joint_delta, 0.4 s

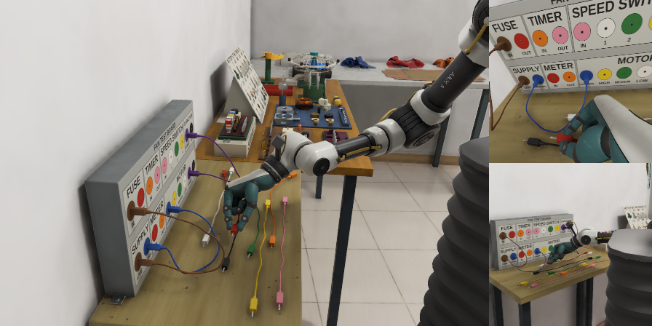R joints -10 35 100 30 -34 66, 472 -376 46, 44 55 -71, 75 -66 -5, 0, tips 15 35 125, 16 58 127, 7 44 67, -10 41 59, -22 41 54. Torso joints 396. Base. Camera 752 303 532, -37 -83 -42, -91 41 0

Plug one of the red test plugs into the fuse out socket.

R498427596257354779499t501514496i502486495m500500497r500501498l500501498 B500500500
